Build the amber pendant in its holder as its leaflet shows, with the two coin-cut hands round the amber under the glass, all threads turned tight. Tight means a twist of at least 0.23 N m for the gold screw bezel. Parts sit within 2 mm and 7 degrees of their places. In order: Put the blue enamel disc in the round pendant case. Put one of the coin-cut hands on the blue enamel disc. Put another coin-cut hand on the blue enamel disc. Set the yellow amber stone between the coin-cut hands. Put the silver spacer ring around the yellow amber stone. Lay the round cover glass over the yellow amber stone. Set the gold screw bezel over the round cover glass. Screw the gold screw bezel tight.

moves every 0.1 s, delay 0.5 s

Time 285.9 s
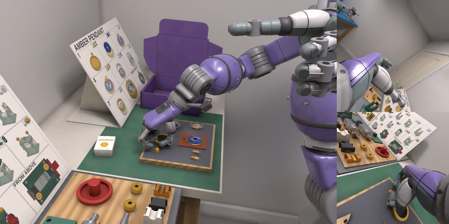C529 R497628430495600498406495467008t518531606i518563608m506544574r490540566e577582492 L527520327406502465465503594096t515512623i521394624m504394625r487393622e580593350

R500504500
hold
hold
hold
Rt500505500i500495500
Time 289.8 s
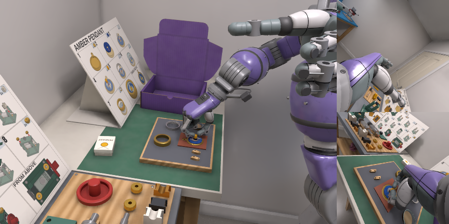C529 R526627444495600498406495466000t518535606i519556608m507544568r490541561e597581514 L528520327406502465465503594096t515512623i521394624m504394625r487393622e580593350

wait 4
R500501500
R500502500
R500503500
R500503500
R500503500
R500502500
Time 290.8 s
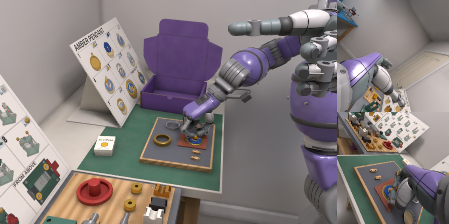C529 R526627444495600498406495466000t518535606i519556608m507544568r490541561e597581514 L528520327406502465465503594096t515512623i521394624m504394625r487393622e580593350

R500502500
hold
R500501500
hold
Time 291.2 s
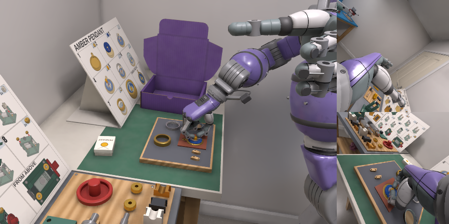C529 R526629444495600498406495466000t518535606i519556608m507544568r490541561e597582514 L528520327406502465465503594096t515512623i521394624m504394625r487393622e580593350

hold
hold
Ri500499500
Rt500499500i500499500
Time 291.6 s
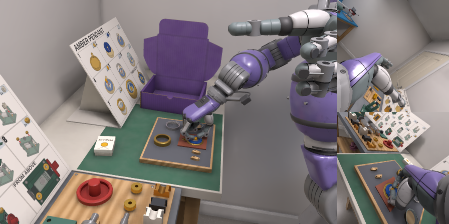C529 R526629444495600498406495466000t518535606i519556608m507544568r490541561e597582514 L528520327406502465465503594096t515512623i521394624m504394625r487393622e580593350

Ri500501500
Rt500498500i500502500
Rt500496500i499506500m500500501r500500501
Rt500493501i499509500m500500502r500499503
Rt500495501r500499504
Rm500500502
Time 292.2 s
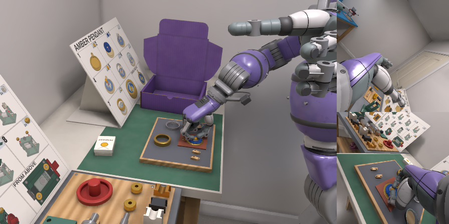C529 R526629444495600498406495466000t518535606i519556608m507544568r490541561e597582514 L528520327406502465465503594096t515512623i521394624m504394625r487393622e580593350

Rm500500504r500500502
hold
Rt499499500r500500501
hold
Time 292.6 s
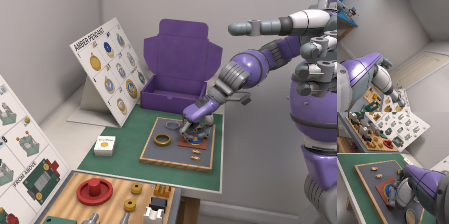C529 R526630444495600498406495466007t518530606i518562608m507544569r490541562e597582514 L528520327406502465465503594096t515512623i521394624m504394625r487393622e580593350

R500499500
R500498500
R500497500
R500496500
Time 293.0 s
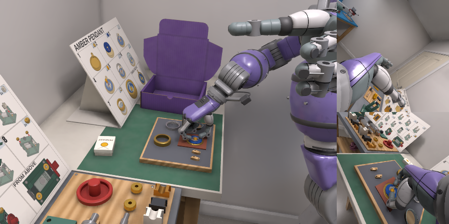C529 R526629444495600498406495466012t518528606i518566608m507544573r490540565e597582514 L528520327406502465465503594096t515512623i521394624m504394625r487393622e580593350

R500496501t501501500
hold
hold
hold
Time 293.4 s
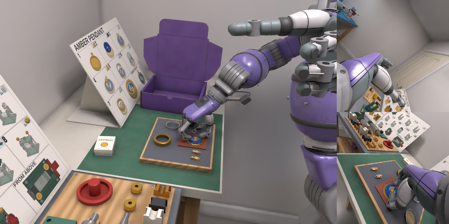C529 R526629444495600498406495466013t517527606i518566608m507544574r490540566e597582514 L527520327406502465465503594096t515512623i521394624m504394625r487393622e580593350

R500500499
hold
hold
hold
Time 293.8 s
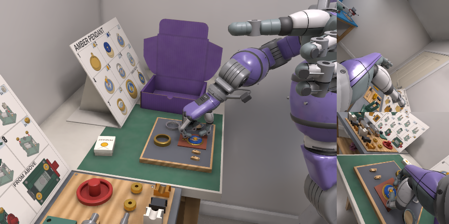C529 R526628445495600498406495466012t518528606i518566608m507544574r490540566e597581514 L528520327406502465465503594096t515512623i521394624m504394625r487393622e580593350

R500499500t499494501i499506500
R500498500t498489500i498511499
R500495500t498489501i498511500
R500493501t499493500i499507500
R497489504
R493486509500499500500
R483489521500496499500
